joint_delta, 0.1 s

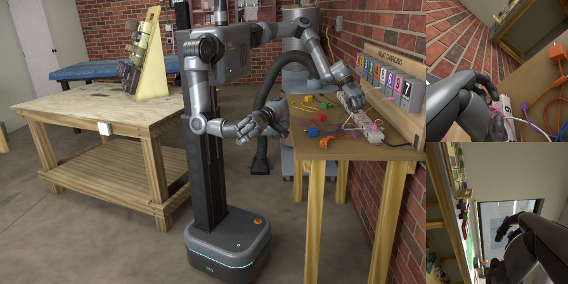R joints 2 13 0 99 -73 -105 33, 386 -487 1055, -59 -65 -49, 45 -76 47, 16, tips 17 24 107, 26 69 109, 6 44 75, -13 40 67. L joints 73 75 -106 106 37 -7 36, 609 198 969, 25 0 -97, -59 79 -15, 12, tips 17 -26 108, 26 -66 109, 6 -44 75, -13 -40 66. Torso joints 756. Base. Camera 843 -1241 1438, -54 75 -39, 83 56 -8

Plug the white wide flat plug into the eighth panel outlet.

R500500500501499499499499t500500500i500500500m500500500r500500500 L568448402443577550479499t500500500i500500500m500500501r500500500 B500500500
